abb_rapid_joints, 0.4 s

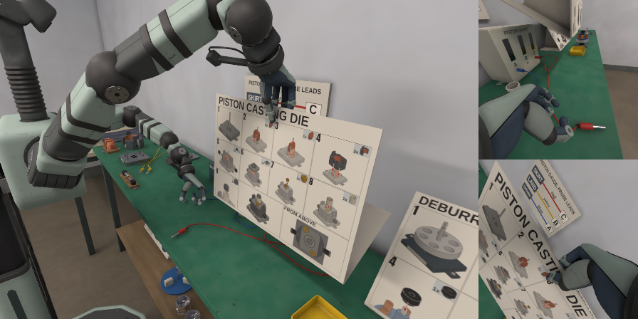R joints 157 37 4 33 64 -77 -107, 462 -540 447, 7 0 -100, 96 25 7, 0, tips 13 32 104, 18 42 105, 4 40 103, -12 37 102. L joints 92 4 71 83 22 -14 -34, 414 -199 79, -56 -39 -73, -66 75 10, 13, tips 14 -22 90, 14 -57 91, 5 -36 62, -8 -34 55. Torso joints 741. Base. Camera 75 -927 570, 56 74 -38, 80 -60 0
T_ROB_R: MoveAbsJ [157.0,37.4,3.9,32.8,64.4,-76.8,-107.1], vmax, fine, tool0;
T_ROB_R: g_MoveTo 0.0;
T_ROB_R: Set_thumb [13.1,31.6,104.0];
T_ROB_R: Set_index [18.4,41.6,105.4];
T_ROB_R: Set_middle [4.0,39.6,103.0];
T_ROB_R: Set_ring [-11.5,37.2,101.7];
T_ROB_L: MoveAbsJ [92.0,4.0,71.2,83.1,21.8,-13.5,-34.4], vmax, fine, tool0;
T_ROB_L: g_MoveTo 12.6;
T_ROB_L: Set_thumb [14.1,-21.7,90.0];
T_ROB_L: Set_index [14.2,-57.4,91.2];
T_ROB_L: Set_middle [5.2,-36.5,62.3];
T_ROB_L: Set_ring [-8.3,-34.0,55.1];
Set_torso [741.4];
Set_base [0.0,0.0,0.0];

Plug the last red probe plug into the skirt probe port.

T_ROB_R: MoveAbsJ [157.2,37.4,4.4,33.0,64.9,-76.3,-107.4], vmax, fine, tool0;
T_ROB_R: Set_thumb [16.9,71.1,78.8];
T_ROB_R: Set_index [14.2,19.5,93.3];
T_ROB_R: Set_middle [4.4,26.9,94.2];
T_ROB_R: Set_ring [-8.9,31.6,97.7];
T_ROB_L: MoveAbsJ [92.5,-4.0,64.8,75.8,18.8,-21.6,-51.5], vmax, fine, tool0;
T_ROB_L: Set_thumb [14.2,-21.7,89.9];
T_ROB_L: Set_index [14.1,-57.3,91.2];
T_ROB_L: Set_middle [5.2,-36.9,62.1];
T_ROB_L: Set_ring [-8.3,-34.0,55.2];
Set_torso [742.4];
